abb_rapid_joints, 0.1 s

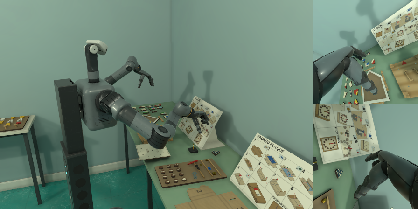R joints 31 58 -44 110 9 -63 33, 653 -268 207, 35 -45 -82, 91 36 20, 71, tips 17 -13 122, 29 105 124, 6 44 75, -13 40 67. L joints 26 65 0 129 60 -97 41, 527 301 377, 0 0 -100, -100 0 0, 96, tips 17 13 122, 29 -106 123, 6 -107 125, -18 -107 121. Torso joints 706. Base. Camera -281 -1332 830, 46 83 -32, 87 -49 -2
T_ROB_R: MoveAbsJ [30.7,58.1,-43.6,110.2,8.9,-62.9,32.9], vmax, fine, tool0;
T_ROB_R: g_MoveTo 70.8;
T_ROB_R: Set_thumb [16.9,-13.0,121.9];
T_ROB_R: Set_index [29.0,104.9,123.5];
T_ROB_R: Set_middle [5.6,43.9,75.1];
T_ROB_R: Set_ring [-13.1,40.2,67.0];
T_ROB_L: MoveAbsJ [25.5,64.8,0.4,128.8,60.3,-97.4,41.1], vmax, fine, tool0;
T_ROB_L: g_MoveTo 96.0;
T_ROB_L: Set_thumb [16.9,12.7,121.9];
T_ROB_L: Set_index [29.1,-106.0,123.5];
T_ROB_L: Set_middle [5.6,-106.9,124.6];
T_ROB_L: Set_ring [-18.0,-107.0,121.0];
Set_torso [706.3];
Set_base [0.0,0.0,0.0];

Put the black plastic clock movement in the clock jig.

T_ROB_R: MoveAbsJ [32.4,53.1,-43.2,108.4,13.1,-70.8,46.1], vmax, fine, tool0;
T_ROB_R: g_MoveTo 71.0;
T_ROB_R: Set_thumb [16.8,-12.7,121.9];
T_ROB_R: Set_index [29.1,105.0,123.5];
T_ROB_R: Set_middle [5.6,44.2,75.3];
T_ROB_R: Set_ring [-12.9,40.2,67.0];
T_ROB_L: MoveAbsJ [25.4,64.8,0.5,128.8,60.3,-97.4,41.1], vmax, fine, tool0;
Set_base [-0.1,0.0,0.0];
